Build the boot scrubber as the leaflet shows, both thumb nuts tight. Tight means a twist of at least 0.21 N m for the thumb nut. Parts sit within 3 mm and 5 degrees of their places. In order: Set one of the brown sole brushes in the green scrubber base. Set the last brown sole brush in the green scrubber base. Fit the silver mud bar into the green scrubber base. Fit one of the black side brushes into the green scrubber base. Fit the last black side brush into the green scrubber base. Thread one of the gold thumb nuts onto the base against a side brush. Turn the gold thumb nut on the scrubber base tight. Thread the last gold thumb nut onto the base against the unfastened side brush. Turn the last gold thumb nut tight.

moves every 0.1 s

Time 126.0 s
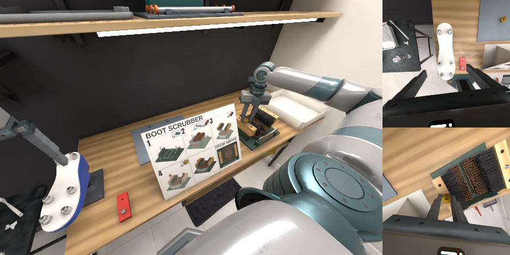C544 R575615386500600500600500490029e636550326 L399575286500600500582500557128e347523222

R500499500500576500500
R500499500500577500500
R500499500500577500500e499502502
R500499500500577500500
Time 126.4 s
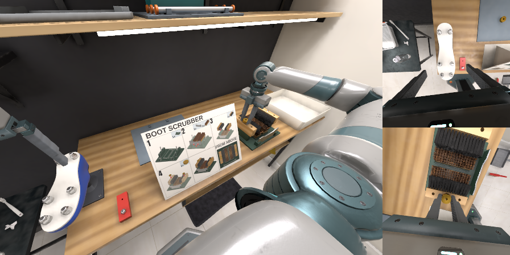C544 R575614386500600500560500420029e636550326 L399574286500600500582500557128e347523222

R500499500500576500500
R500499500500576500500
R500499500500572500500
R501499499500553500500
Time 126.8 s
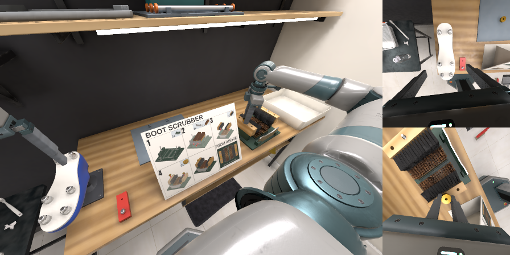C544 R575614386500600500473500404029e636550326 L399574286500600500582500557128e347523222

R501499499500531500500
hold
hold
hold
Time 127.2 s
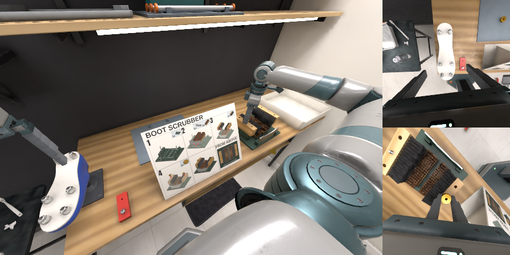C544 R575614386500600500456500410029e636549326 L399574286500600500582500557128e347523222

hold
R500499499500477500513
R500499499500454500500
R500499499500435500500
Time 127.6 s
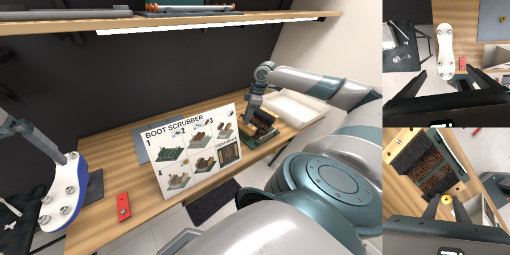C544 R575614386500600500482500402042e636549326 L399574286500600500582500557128e347523221

R500499499500427500500
R500499499500425500500
R500499499500424500500
R500499498500424500500
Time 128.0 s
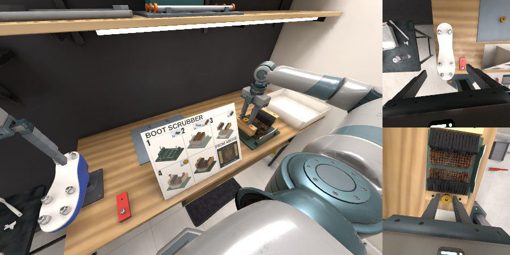C544 R575614386500600500559500419042e636549326 L399574286500600500582500557128e347523221

R499498498500424500500
R500498498500424500500
R500498499500424500500e500502502
R500499499501424500500
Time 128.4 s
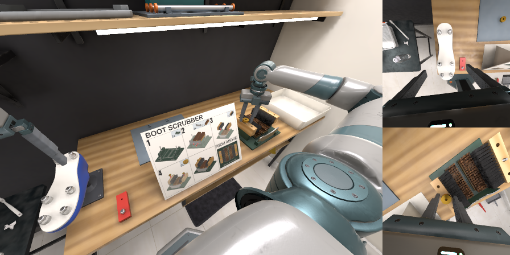C544 R575614386500600500599500489042e636548326 L399574286500600500582500557128e347523221

R500499499501424500500
R499499499500424500500
R500498498500424500500
R500499498500423500500
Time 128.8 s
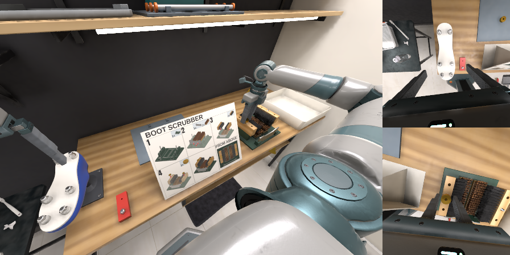C544 R575613386500600500575500566042e636548326 L399573286500600500582500557128e347523221

R500499499500423500500
R499499499501424500500
R499499499501424500500e499504502 Le499501501
R500498499501424500500
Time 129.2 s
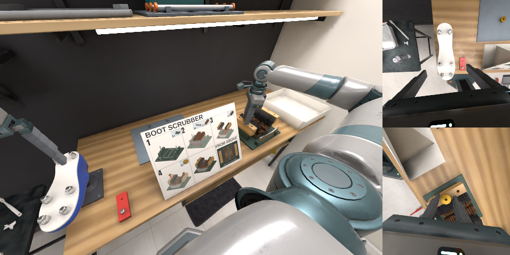C544 R575614386500600500513500599042e636548326 L399573286500600500582500557128e347523221

R500498499500422500500
R500499499500421500500
R500499499500423500500
R500499498501424500500
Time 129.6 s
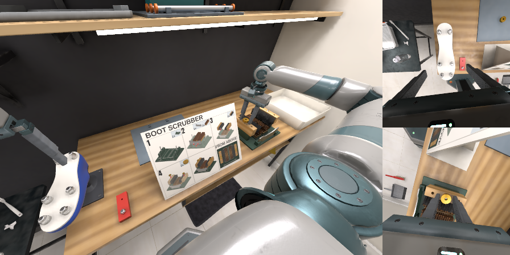C544 R575614386500600499427500568042e636549326 L399574286500600500582500557128e347523222

R499499498501424500500
R500499498501423501500
R500498499500423500500
R500499499500424500500
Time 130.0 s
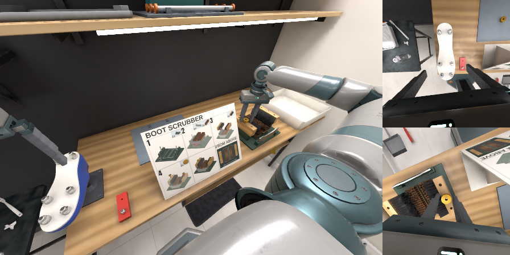C544 R575614386500600500400500491042e636549326 L399574286500600500582500557128e347523222

R500498499500432500460
R499499499500470500460
R500499499500515500471e500502501
R500499499500550500500
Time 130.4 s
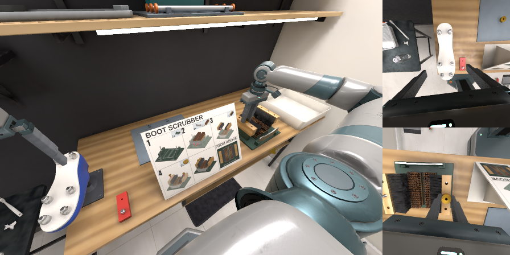C544 R575614386500600500406500465029e636549326 L399574286500600500582500557128e347523222

R500499499500567500500
R500499499500573500500
R500499499500575500500
R500499499500576500500
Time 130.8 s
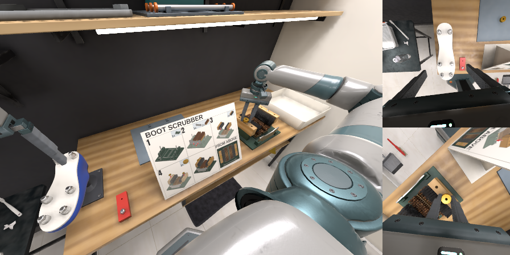C544 R575614386500600500409500542029e636548326 L399573286500600500582500557128e347523222

R500499499500576500500e499503502 Le500501502
R499499499500577500500
R499499499500577500500
R499499499499576500500
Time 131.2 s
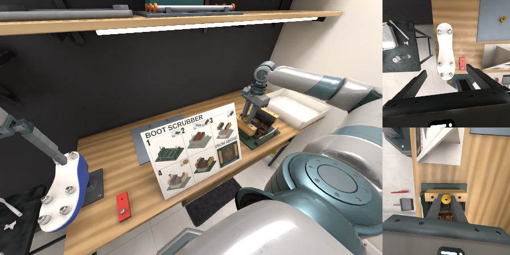C544 R575614386500600500470500595029e636549326 L399574286500600500582500557128e347524222

R499499499499576500500
R499499499499576500500
R499499499499576500500
R499499499499576500500
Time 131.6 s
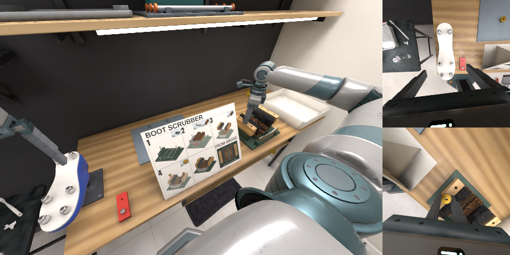C544 R575614386500600500550500587029e636549326 L399574286500600500582500557128e347524222

R499499500499576500500
R499499500499577501500
R499499500500577501500e499503502
R499499500500577500500 Le500498499
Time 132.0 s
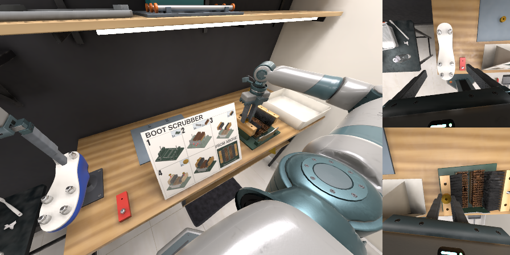C544 R575614386500600500598500521029e636548326 L399573286500600500582500557128e347523222

R499499500500576500500
R500499500500576500500e500501502
R500499500500576500500
R500499500500576500500
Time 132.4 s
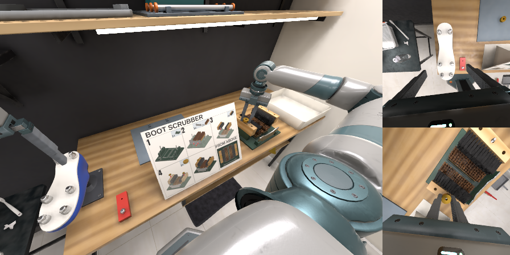C544 R575614386500600500581500442029e636548326 L399573286500600500582500557128e347523222

R500499500500576500500
R500499500500576500500
R500499500500577500500
R500499500500577500500
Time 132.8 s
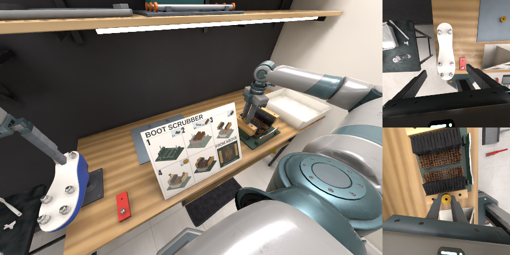C544 R575614386500600500522500403029e636548326 L399573286500600500582500557128e347523222

R500499500500573500500
R500499499500553500500
R500499499500531500500
hold
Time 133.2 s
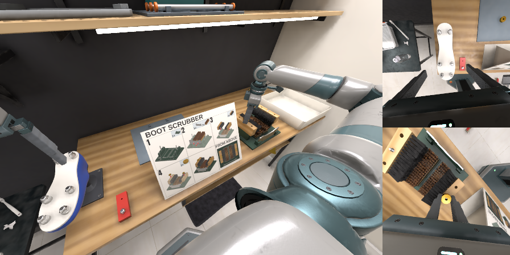C544 R575614386500600500458500409029e636548326 L399573286500600500582500557128e347523222

hold
hold
hold
R500499499500477500513
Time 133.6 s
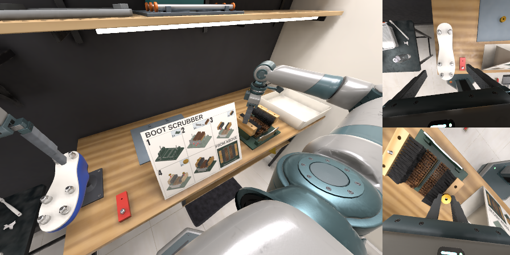C544 R575614386500600500456500410029e636548326 L399573286500600500582500557128e347523222

R500499499500454500500
R500499499500435500500
R500499499500427500500
R500498499500425500500
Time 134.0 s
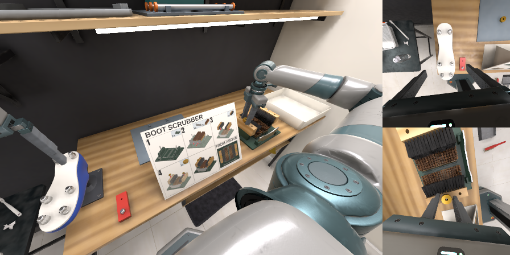C544 R575614386500600500522500402042e636548326 L399573286500600500582500557128e347523221

R500498499500424500500
R500499498500424500500
R500499498500424500500
R500499499501424501500
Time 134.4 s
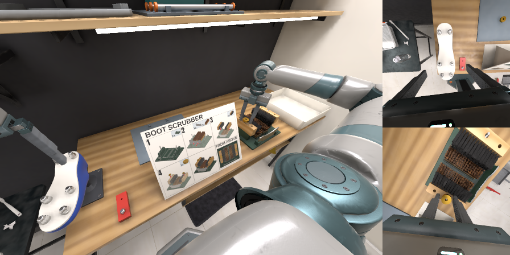C544 R575614386500600500587500450042e636547326 L399573286500600500582500557128e347523221

R500498499501424500500
R500498499500424500500e500503502
R499498499500424500500
R499499499500424500500
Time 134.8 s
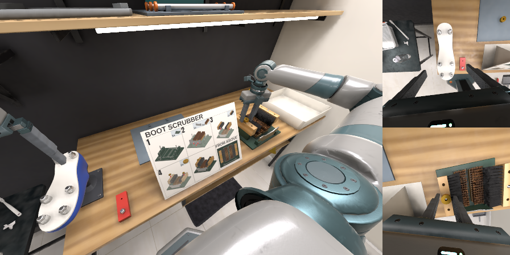C544 R575613386500600500595501530042e636547326 L399573286500600500582500557128e347522221

R500499498500424500500
R500499498501423500500
R500499498501423500500
R500498499501424500500
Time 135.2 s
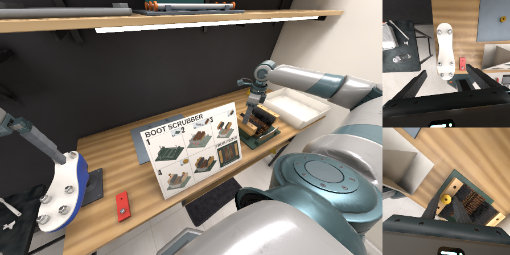C544 R575613386500600500550500586042e636547326 L399573286500600500582500557128e347522221

R500498499501424500500
R500499499500424500500
R500499499500424500500e499504502 Le500501502
R500499499500424500500
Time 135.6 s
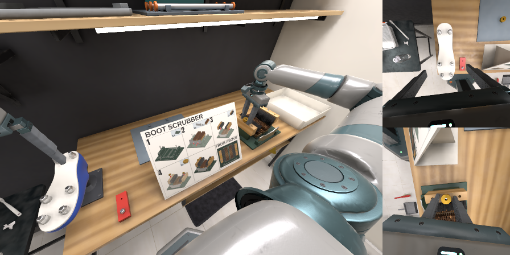C544 R575613386500600500461500592042e636547326 L399573286500600500582500557128e347523221

R499498499501424500500
R500499498501424500500
R499499498501424500500
R500499499500424500500
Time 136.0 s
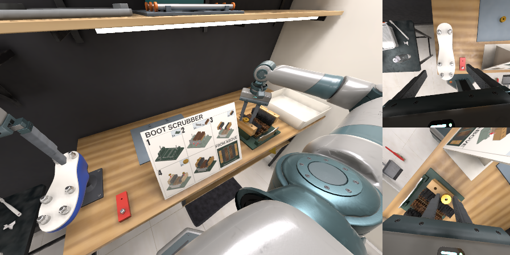C544 R575614386500600500406500533042e636548326 L399573286500600500582500557128e347523222

R500499499500424500500
R500499499500424500500
R500498499500431501460
R500498499500470501460
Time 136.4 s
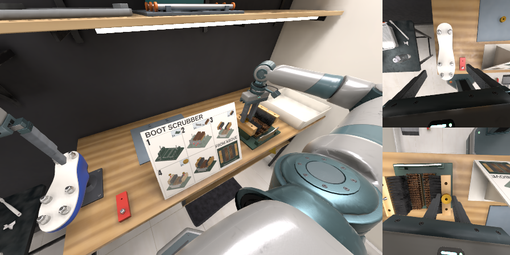C544 R575614386500600500407500463037e636547326 L399573286500600500582500557128e347523221

R500498498500514500464
R500499499500550500500
R500499499500567500500e500503502
R500499499500574500500
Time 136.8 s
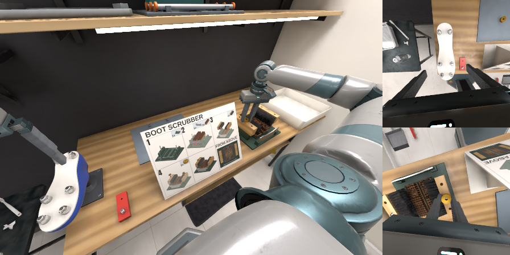C544 R575613386500600500400500502029e636547326 L399573286500600500582500557128e347523222

R500498499500576500500
R500498499500576500500
R500498499500576500500
R499498499499576500500
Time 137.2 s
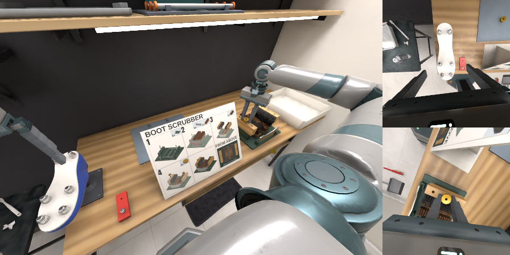C544 R575613386500600500434499575029e636547326 L399573286500600500582500557128e347523222

R499498499499576500500
R499498499499576500500
R499498499499576500500
R499498499499576500500
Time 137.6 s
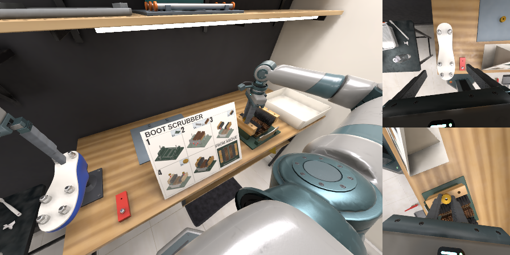C544 R575613386500600501511500599029e636546326 L399573286500600500582500557128e347523222

R499498499499577500500e498504503 Le499501501
R499498499499577500500
R499498500499577500500
R499498500499578501500
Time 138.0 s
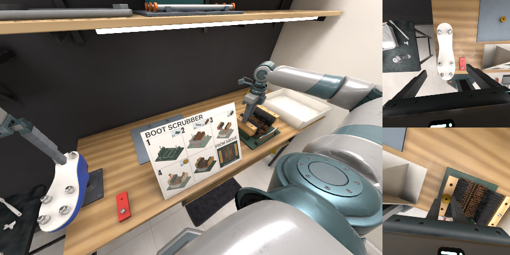C544 R575614386500600500574500567029e636548326 L399573286500600500582500557128e347523222

R499498500500577501500
R499498500500577500500
R500499499500500500500
hold
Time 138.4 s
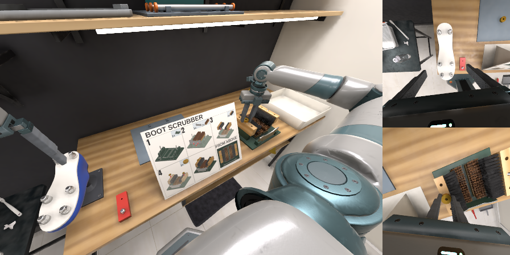C544 R575614386500600500600500502029e636547326 L399573286500600500582500557128e347523222

hold
hold
hold
R500499498500497500500
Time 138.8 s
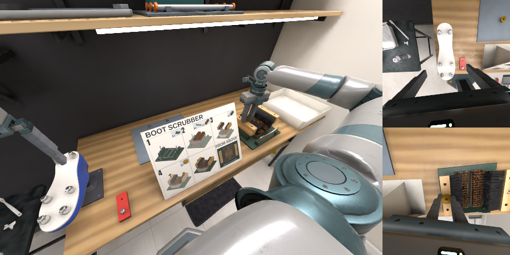C544 R575614386500600500595500530029e636547326 L399573286500600500582500557128e347523222

R500499498500503500500
R500499498500508500500
R500499499500513500500
R500499499500514500500
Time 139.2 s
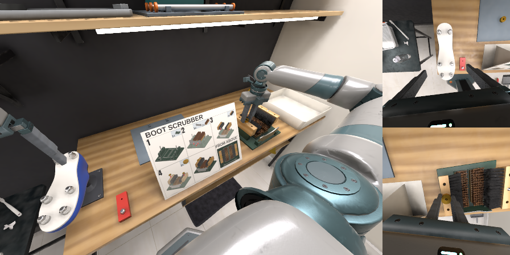C544 R575614386500600500597500525029e636547326 L399573286500600500582500557128e347523222

R500499499500511500500
hold
hold
hold
hold
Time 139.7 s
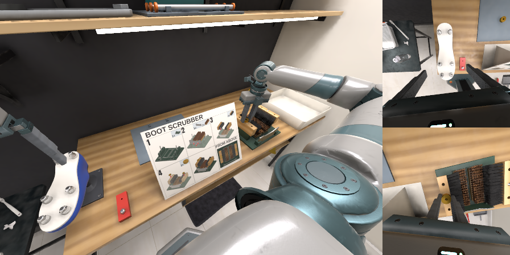C544 R575614386500600500598500517029e636547326 L399573286500600500582500557128e347523222

R500499499500503500515
hold
hold
hold
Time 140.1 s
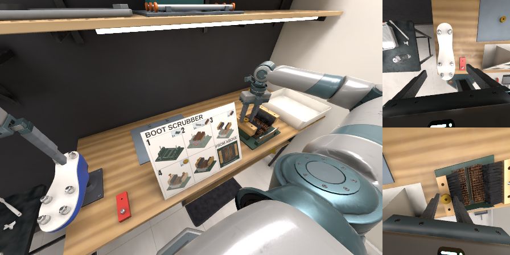C544 R575614386500600500599500515044e636547326 L399573286500600500582500557128e347523222

hold
hold
hold
Re500504502
hold
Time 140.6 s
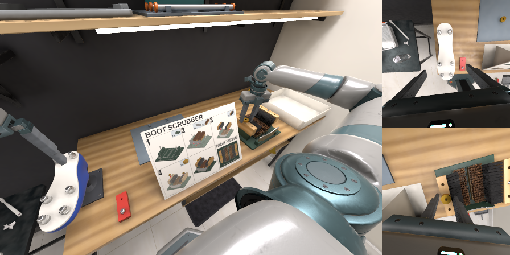C544 R575614386500600500599500515044e636547326 L399573286500600500582500557128e347523222

Re499507501 Le500500501
hold
hold
Re499507502 Le500500501
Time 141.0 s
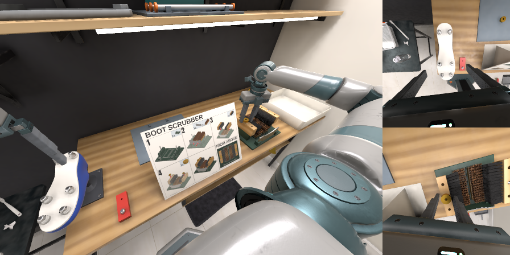C544 R575614386500600500599500515044e636549326 L399573286500600500582500557128e347523222

hold
hold
Re499507502 Le500501501
hold
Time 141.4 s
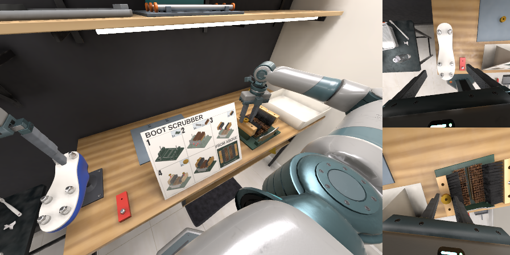C544 R575614386500600499599500515044e636551326 L399573286500600500582500557128e347523222

hold
Re499507502 Le500500501
hold
hold
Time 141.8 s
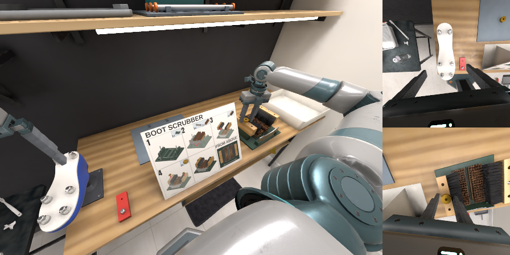C544 R575614386500600500599500515044e636553326 L399573286500600500582500557128e347523222

Re498507501
hold
hold
hold
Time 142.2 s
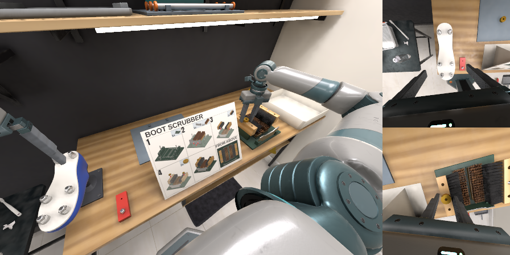C544 R575614386500600500599500515044e636554326 L399573286500600500582500557128e347523222

hold
hold
R500482498e499491502
R498467501501499500500
R488460514501497500500
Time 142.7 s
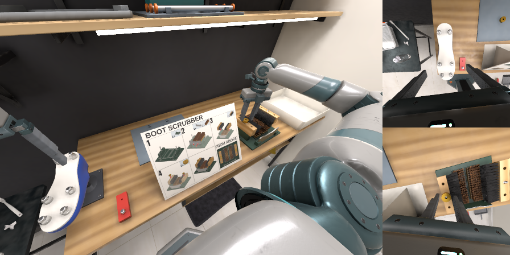C544 R575611386500600500599500515044e635554327 L399574286500600500582500557128e347523221

R477465529501495499500
R467477544500493499500
R461488552500492500500
R457497554500491500500e453472548
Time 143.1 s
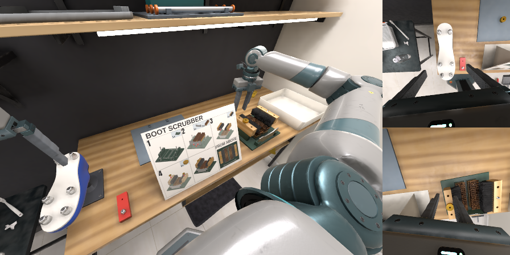C544 R565603399500600500597500523044e627547338 L399575286500600500582500557128e347524222

R453502551501490500500
R446505541501489500500
R439507531502487500503
R433509517501486500500
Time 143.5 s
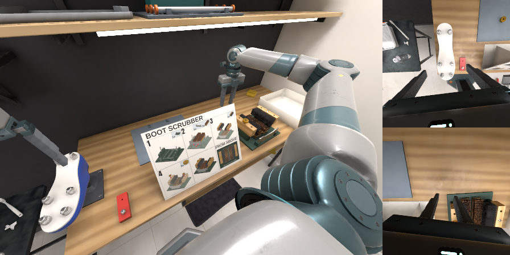C544 R548605412500600499594500535047e611540352 L399575286500600500582500557128e347524221

R430510505501484500500
R430510494501484500500e455491526
R431510486501484500500
R432510479501484501500
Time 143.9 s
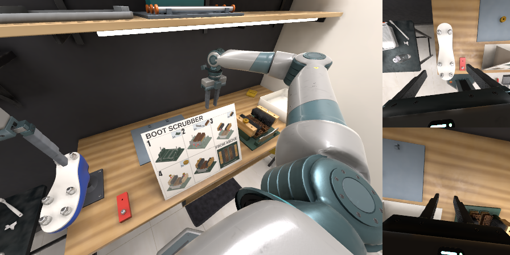C544 R526608411501600500586499550047e597537361 L399575286500600500582500557128e347524221

R433510475500485501500
R434510471500485501500
R435509469500485500500e455496517
R435509468500485500500e453496516
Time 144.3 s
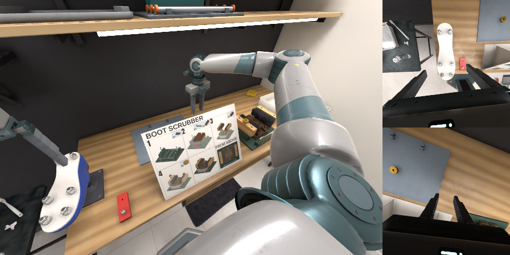C544 R505612403501600500577499564047e584536366 L399575286500600500582500557128e347524221

R435509468500485501500e450496515
R436510467500485501500
R436510467500485501500
R436510467500485500500
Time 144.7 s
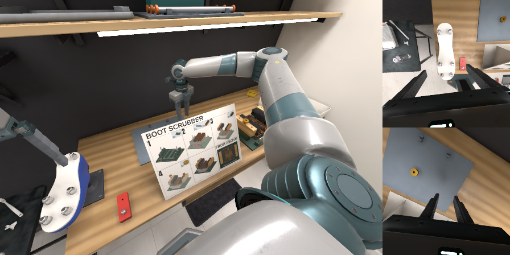C544 R485615393501600500565499576047e569535371 L399575286500600500582500557128e347524221

R436511468500485500500e440504509
R436514468500485501500e441503506
R438517469500485501500
R442524470500486501500
